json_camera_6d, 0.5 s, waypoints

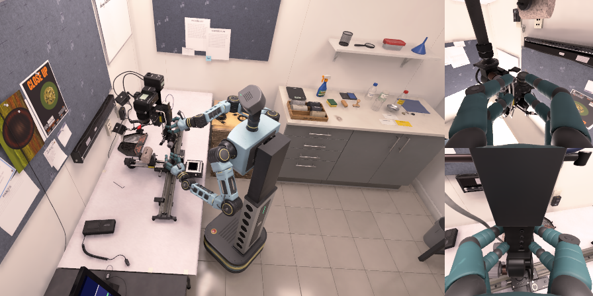R -328 -135 1618, -91 12 39, 23 -66 72, 33, tips 19 -24 130, 19 25 130, -19 24 130, -19 -24 130. L -330 56 1611, -60 -72 36, -77 38 -52, 18, tips 19 17 131, 19 -17 131, -19 -17 131, -19 17 131. Base. Camera 1461, 8 -72 -68
{"right": {"position": [-0.328, -0.135, 1.618], "rotation": [-0.344, -0.744, -0.572, 0.226, -0.657, 0.719], "gripper": 0.033, "thumb": [0.019, -0.024, 0.130], "index": [0.019, 0.025, 0.130], "middle": [-0.019, 0.024, 0.130], "ring": [-0.019, -0.024, 0.130]}, "left": {"position": [-0.330, 0.056, 1.611], "rotation": [-0.238, 0.583, 0.777, -0.766, 0.379, -0.519], "gripper": 0.018, "thumb": [0.019, 0.017, 0.131], "index": [0.019, -0.017, 0.131], "middle": [-0.019, -0.017, 0.131], "ring": [-0.019, 0.017, 0.131]}, "base": [0.000, 0.000, 0.000]}

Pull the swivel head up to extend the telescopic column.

{"right": {"position": [-0.330, -0.134, 1.618], "rotation": [-0.341, -0.744, -0.574, 0.222, -0.657, 0.720], "gripper": 0.018, "thumb": [0.019, 0.008, 0.116], "index": [0.020, -0.026, 0.090], "middle": [-0.018, -0.026, 0.094], "ring": [-0.018, 0.026, 0.090]}, "left": {"position": [-0.285, 0.028, 1.697], "rotation": [-0.040, 0.757, 0.652, -0.686, 0.453, -0.569], "gripper": 0.019, "thumb": [0.019, 0.017, 0.131], "index": [0.019, -0.017, 0.131], "middle": [-0.019, -0.017, 0.131], "ring": [-0.019, 0.016, 0.131]}, "base": [0.000, 0.000, 0.000]}
